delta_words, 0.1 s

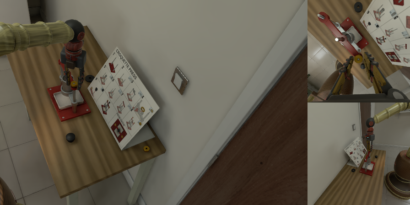R -166 930 841, 0 100 0, 99 0 -12, 37. Base. Camera 1944, 16 75 64, 98 -20 0

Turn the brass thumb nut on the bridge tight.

R down 1 away 1 ccw 27 B500500500
